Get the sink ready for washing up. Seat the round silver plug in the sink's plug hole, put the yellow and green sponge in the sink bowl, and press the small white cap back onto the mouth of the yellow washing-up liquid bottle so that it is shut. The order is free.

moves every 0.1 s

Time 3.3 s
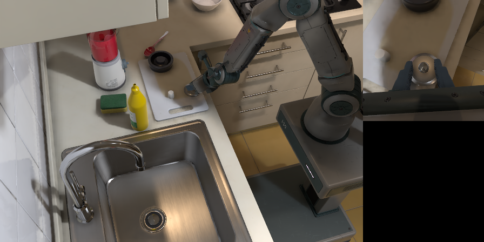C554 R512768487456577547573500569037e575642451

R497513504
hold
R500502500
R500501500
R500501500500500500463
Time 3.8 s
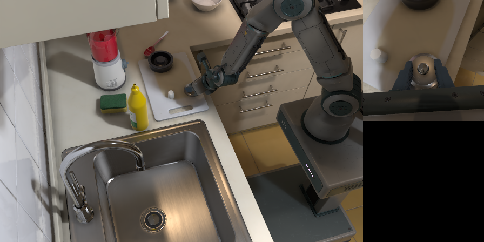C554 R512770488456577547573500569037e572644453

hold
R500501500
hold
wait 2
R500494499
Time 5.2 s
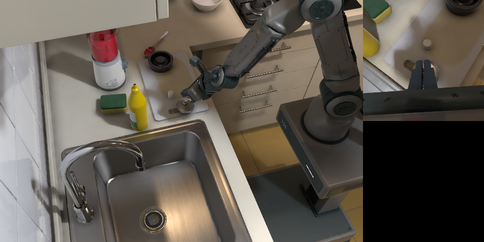C554 R503756464447577536556500583000e583636441

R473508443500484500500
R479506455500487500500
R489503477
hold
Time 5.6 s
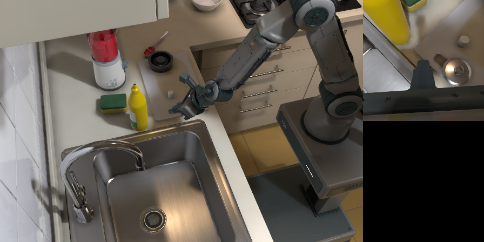C554 R496758450442577528544499590000e578639437

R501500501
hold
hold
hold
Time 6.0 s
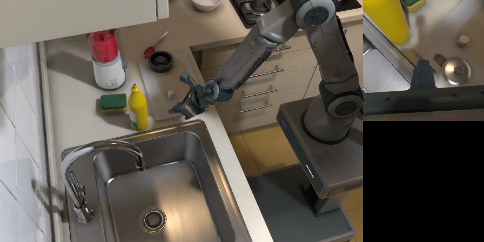C554 R496758450442577528544500590000e578639438

R503500505500499500540
R507501511500498500500
R514502521500497500500
R519503530500496500500
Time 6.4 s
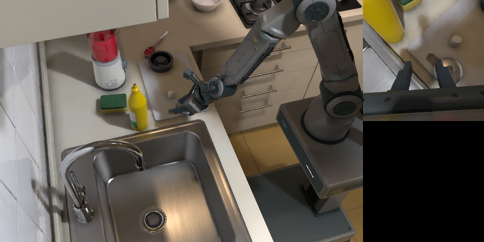C554 R500758455442577526541500591040e579638441

R520508534500495500500
R518515533500495500497
R509522522
R500524510500498500497
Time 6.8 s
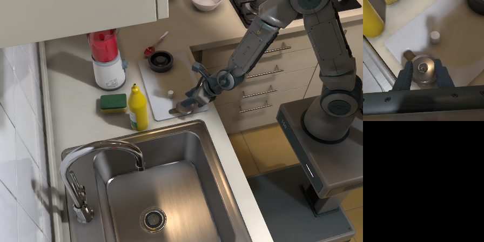C554 R506764466440577523536500593036e580639453

R496522502
R497516501500500500500
R499509501
hold
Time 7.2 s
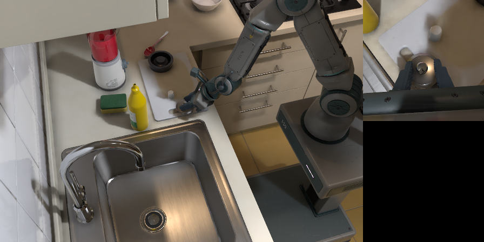C554 R504770466440577523536500593036e574644457

hold
R500500500500500500464
hold
hold
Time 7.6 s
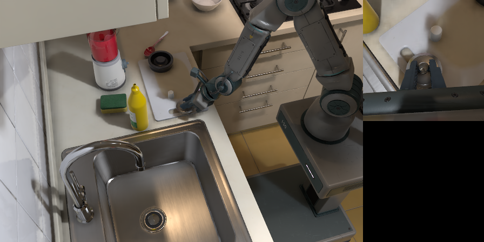C554 R504770466440577523535500593020e574644457

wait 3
R501494500
R502485498
R503470495500499500500
R504461488500498500500
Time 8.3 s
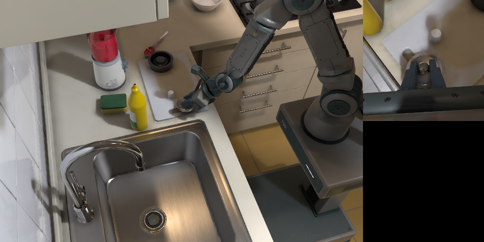C554 R505765465440577523535500594020e579640454

R497466472500494500500
R489480455500491500500
R482496444500489500500
R480505441500488500500
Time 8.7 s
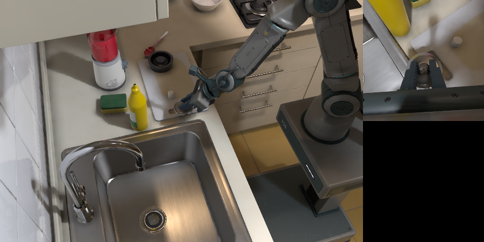C554 R502755450438577516525500597020e585636445

R480509441500487500500
R479511441500487500500
R479511441500487501500
R480512441499487501500
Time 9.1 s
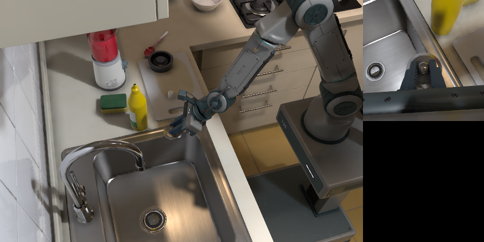C554 R493760427436577505508499600020e576640438

R482515443499487500500
R483519444500487500500
R484526446500486500500
R486532450500486500500
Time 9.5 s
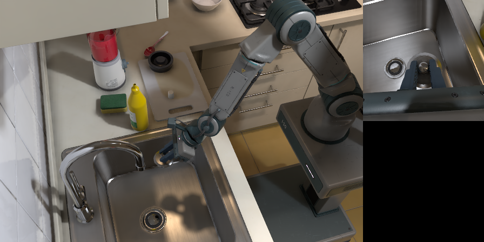C554 R486767404436577493489500599020e565648432

R489540458500487500500
R493547464500487501500
R496552469499488501500e461546502
R496554474499490500500e463549504
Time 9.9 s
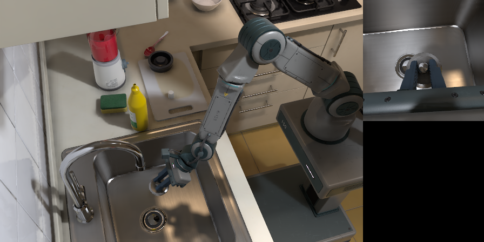C554 R482785389438577482472499596020e550664430

R496551478499493500500e467550504
R495547482500496500500e473547502
R497535487e482535498
R498522492e490522496
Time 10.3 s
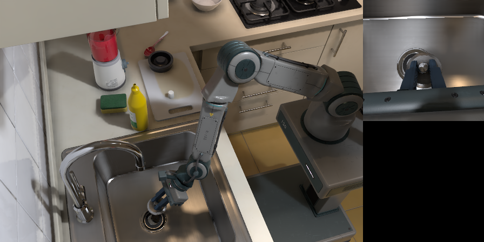C554 R481804381440577478465500594020e539682430

R499509497e496509498
Re499503499
hold
hold
hold
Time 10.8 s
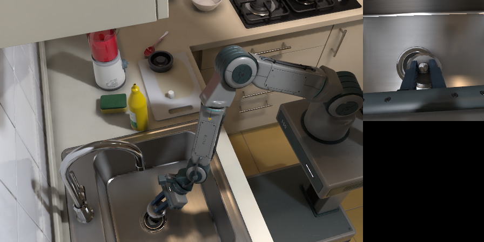C554 R480806380440577478465500594020e538684430

R499503494
R497506489
R495511485
R493513486
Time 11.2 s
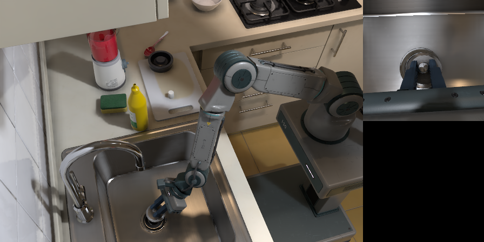C554 R479809377440577478465500594020e537687427

R496513491
R498512497
R500511500
R500511501
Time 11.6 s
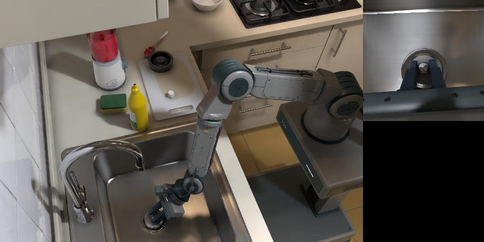C554 R478814374440577478465500594020e536692424

R500511500500499499500
R500511500
R500511500
hold
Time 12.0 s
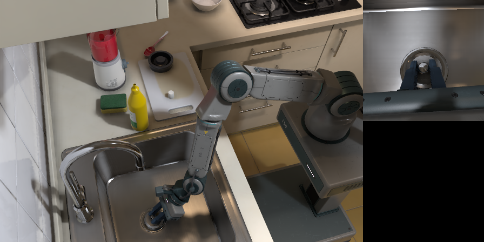C554 R478815374439576477464500593020e535694425

hold
R501508501
R501504501500500499500
R501501501
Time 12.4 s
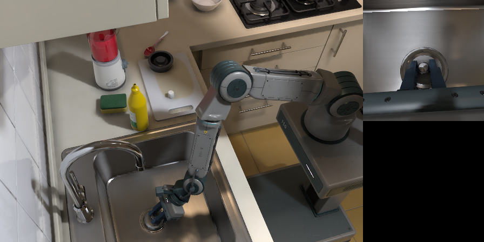C554 R478815374439576477464500593020e535694425

R501499501
R501498500
hold
hold
R500498500500500500530
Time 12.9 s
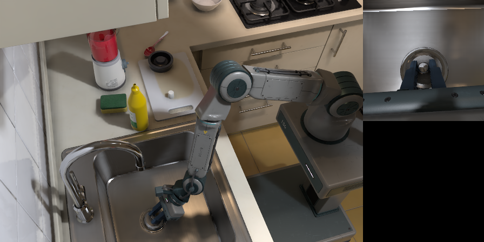C554 R478815374440577477464500593020e535693425

hold
hold
R501500501
hold
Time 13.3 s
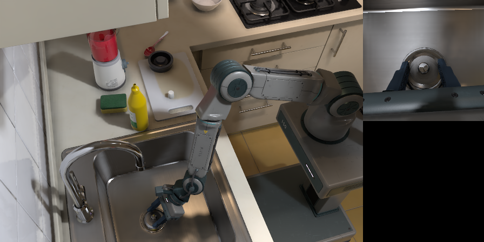C554 R478814374440577477464500593050e536693425

hold
hold
R501494500
R503486501
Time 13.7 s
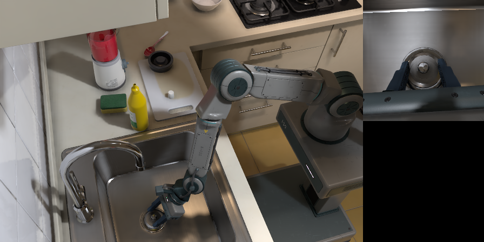C554 R478813374440577477465500593050e536692425

R507471504
R510460508500501500500
R513452515500504500500
R514450523500507501500
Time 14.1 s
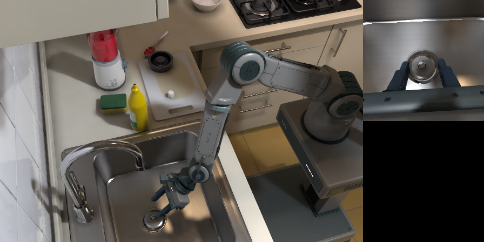C554 R483797379439576479468500595050e541678427

R513453532500510501500
R512456540500512501500
R512460544500514501500
R512461546501515501500
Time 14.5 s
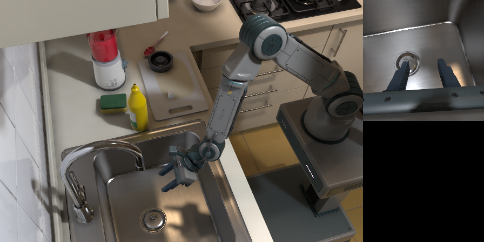C554 R488780394435575490484500599050e553660432

R511464548501515501500
R510466550500515501503
R510469553500515501500
R509471555500515501500
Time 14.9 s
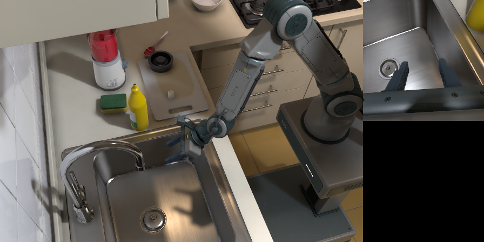C554 R492766415433574504505499600053e566647437

R509475556501515501500
R508477557501515501500
R507480558501515501500
R506482559500515502504
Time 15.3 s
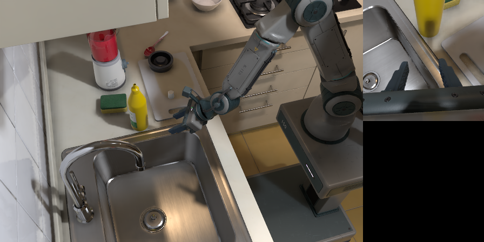C554 R496757437434573518525499597053e577640441

R505484560500515502500
R506485561500515501500
R506485560501515501500
R505488559501514501500
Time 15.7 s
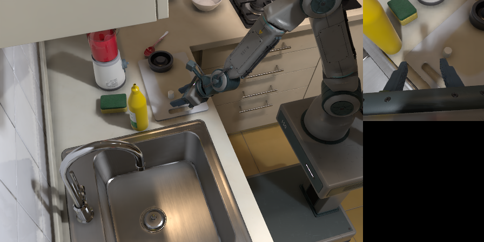C554 R498751461437571532545500589057e584636446

R501500552500512501500
R497514543500509501500
R494520526
R494517512501502500500
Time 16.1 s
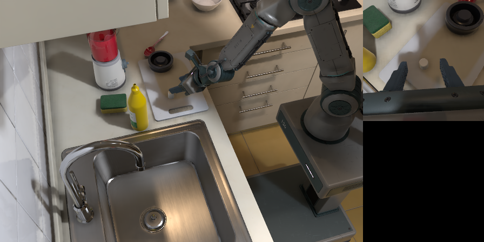C554 R497756476440571538554500584057e580639451

R497509502
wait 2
R500500500
hold
R498503501500500500492
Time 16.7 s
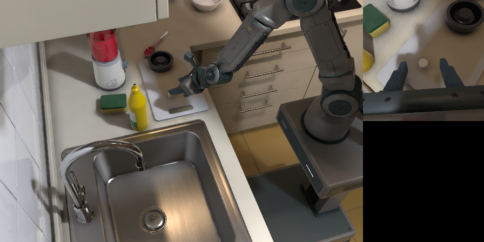C554 R497757476441571538554500584057e577640452

R495508503
R491518505500500500490
R488528506
R488530506
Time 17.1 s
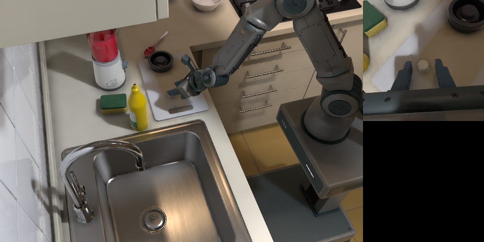C554 R494764478441571538554499584040e571645455

R491524505
R495514503
R499506501
R500502500500500500497
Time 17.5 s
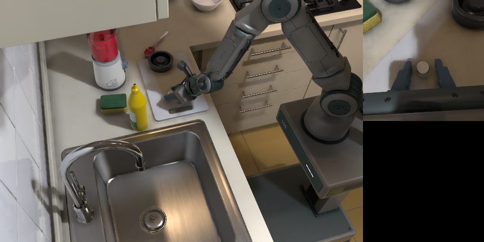C554 R491771479441571538554500584040e565650459

R500500500500500500497
R500500500500500500463
hold
hold
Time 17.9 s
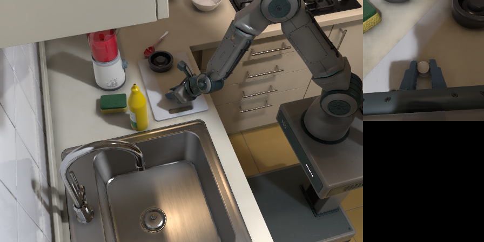C554 R491771479441571538554500584021e565650459

hold
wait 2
R501494499
R502486498
R503473497
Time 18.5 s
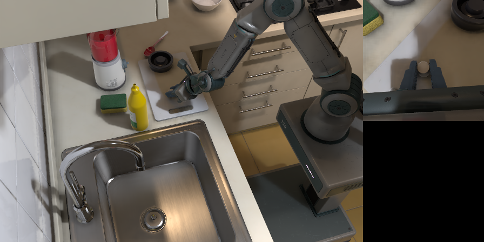C554 R491767479441571538554500584021e567649458

R502462495500499500500
R497453491500495500500
R489450486500491500500
R480451482500486500500
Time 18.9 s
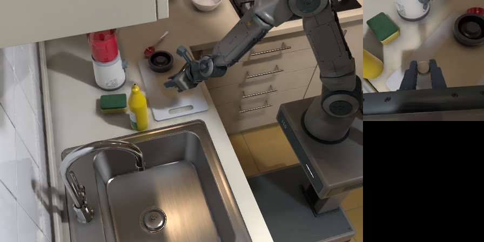C554 R489749475438571533547500588021e579639451

R474455478500483500500
R477458475500481500500
R485459472500481500500
R497458471500481501500
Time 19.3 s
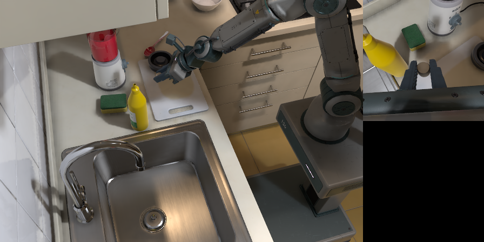C554 R481732465431571516523500597021e587635444

R507458469500481501500
R513459468500481500500
R511461467500482499500
R495470471500486500500
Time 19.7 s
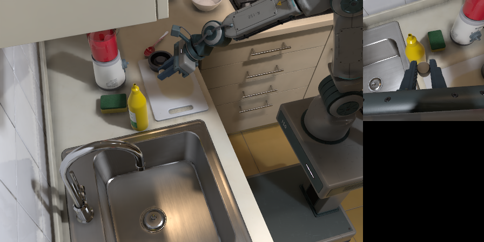C554 R485716452429571498498500600021e600630439

R478480480500490500500
R473491489
R479497495
R491499498
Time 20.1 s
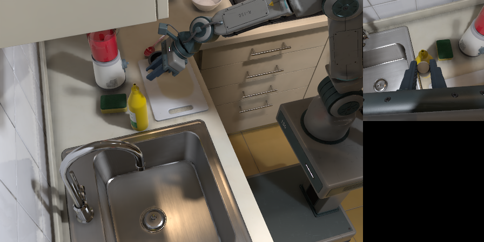C554 R476713448430571494491500600021e595631437

hold
hold
hold
R495501499
R489502498
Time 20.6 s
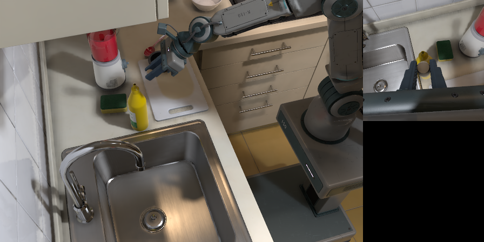C554 R475713448429571494492500600021e594632437

R478504497
R471505497
R474509497
R482512498
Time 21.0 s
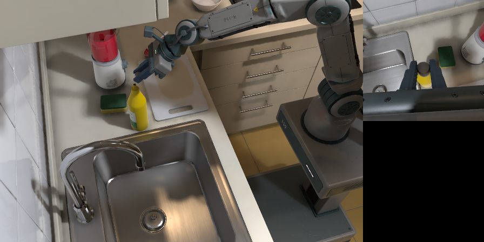C554 R466715446430571494491500600021e585635435

R493511500
R498509500
R500509501
R500511500
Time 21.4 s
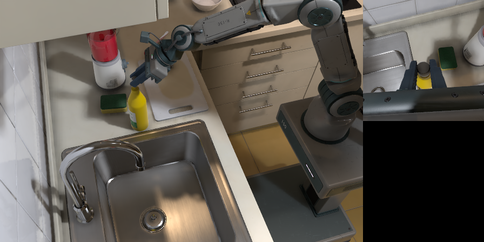C554 R464719446429571494491500600021e582637436

R500512500
R500512500
R500508500
hold
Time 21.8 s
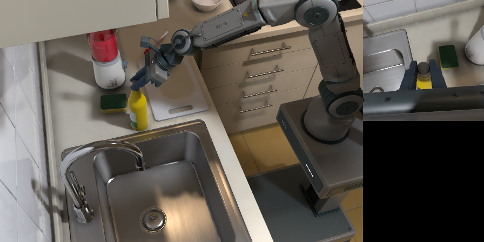C554 R463723446429570494492500600021e580638438

hold
hold
R501508500500499498500
R501513500
R501517500500500497500
